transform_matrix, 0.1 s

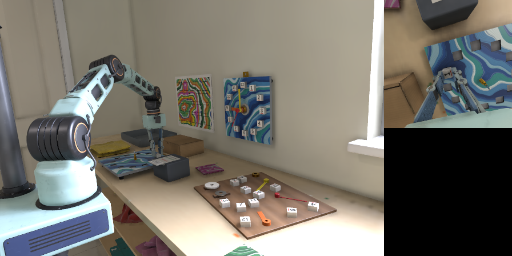R 493 462 63, 0 0 -100, -100 -4 0, 24. Base. Camera -50 -699 404, 54 82 -18, 83 -55 -7
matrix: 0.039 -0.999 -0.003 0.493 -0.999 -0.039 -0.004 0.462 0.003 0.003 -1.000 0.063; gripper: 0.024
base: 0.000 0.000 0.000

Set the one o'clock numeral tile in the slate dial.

matrix: 0.038 -0.999 -0.003 0.493 -0.999 -0.038 -0.003 0.462 0.003 0.003 -1.000 0.058; gripper: 0.000
